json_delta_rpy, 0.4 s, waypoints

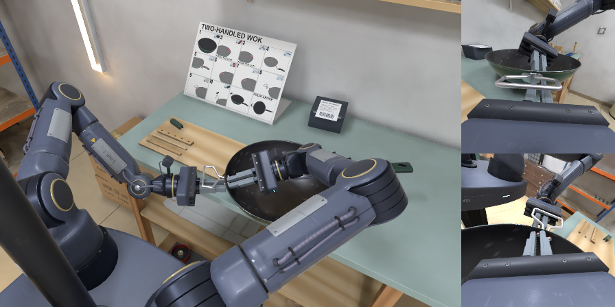R 434 -44 84, -52 78 -35, 68 62 39, 8. L 418 -18 67, 52 -86 -3, -86 -52 1, 7. Base. Camera -97 -351 746, 64 38 -67, 51 -86 0

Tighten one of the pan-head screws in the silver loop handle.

{"right": {"position": {"x": -2.9, "y": 3.9, "z": -1.8}, "rotation": {"roll": 0.0, "pitch": 0.2, "yaw": 0.2}, "grip": 0.00}, "left": {"position": {"x": 2.2, "y": -3.9, "z": 2.1}, "rotation": {"roll": 5.4, "pitch": -10.1, "yaw": 3.8}, "grip": 0.04}, "base": {"forward": 0.0, "left": 0.1, "turn_left": 0.0}}
